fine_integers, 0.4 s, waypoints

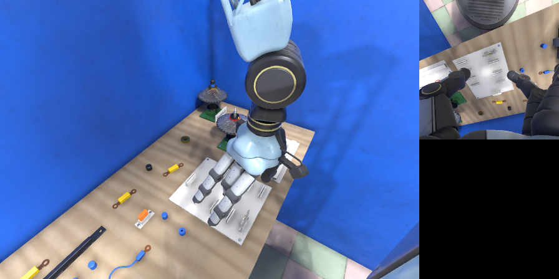R 395 46 187, 2 0 -100, -2 100 0, 77, tips 0 -51 176, 30 125 157, 0 49 178, -30 125 157. Camera 184 282 597, 64 -39 -66, -53 -85 -1
39496,4565,18697,-349,31247,48,7674,0,-5122,17565,3034,12451,15680,0,4882,17810,-3034,12454,15717

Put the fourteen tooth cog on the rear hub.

38823,5140,7054,-6681,30506,84,7666,0,-5133,17606,3034,12374,15759,0,4924,17838,-3034,12446,15724
